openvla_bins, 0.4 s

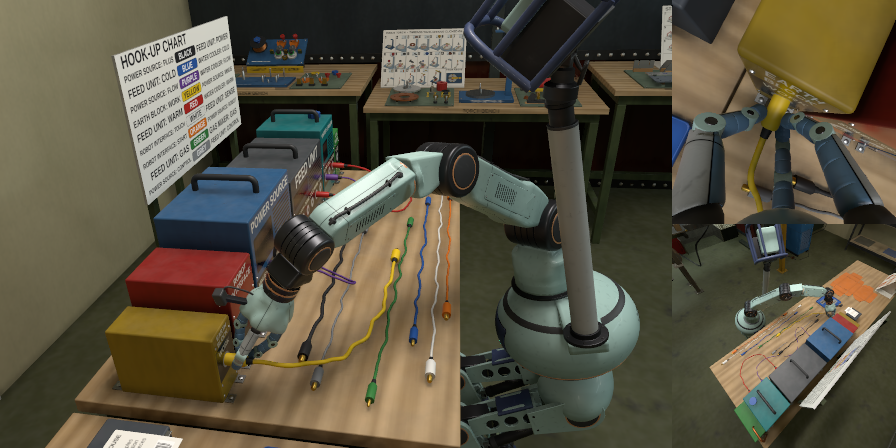R -164 230 983, -45 79 42, 20 -37 91, 10, tips 0 -30 145, 3 1 147, -6 1 147. Base. Camera 719, -5 -89 -46

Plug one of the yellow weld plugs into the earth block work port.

128 128 128 128 128 128 51 128 92 138 159 146 155 98 145 155 128 128 128
